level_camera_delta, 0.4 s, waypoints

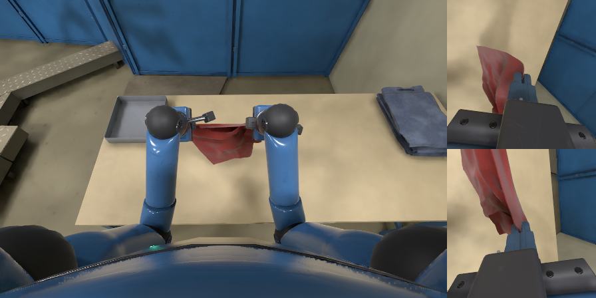R 100 545 406, -11 82 57, 2 -57 82, 4. L -108 548 402, 11 82 56, -3 -56 83, 3. Base. Head 0 60. Camera 1685, 0 87 50, 100 0 0

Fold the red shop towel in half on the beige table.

R499500512500500500501 L499500513500500500502 B500500500 E499500
